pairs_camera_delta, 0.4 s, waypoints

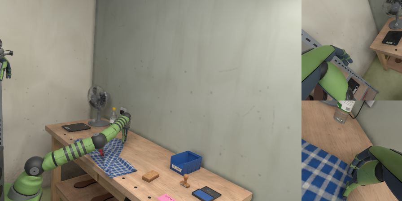R -224 334 2109, -11 98 15, 5 -14 99, 39, tips 15 14 146, 23 68 143, 6 68 144. L -962 -149 1665, -10 97 21, 19 23 -95, 118, tips 15 27 141, 23 -110 144, 6 -110 144. Camera 816, 10 -97 -21

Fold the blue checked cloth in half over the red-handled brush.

R: position x=-1 y=+3 z=+1 rotation rx=-0.2 ry=-0.1 rz=+0.2 grip=-10 thumb thumb_x=+0 thumb_y=+5 thumb_z=+0 index index_x=+0 index_y=-4 index_z=+0 middle middle_x=+0 middle_y=-5 middle_z=+0 | L: position x=+0 y=+0 z=+0 rotation rx=+0.1 ry=+0.0 rz=+0.0
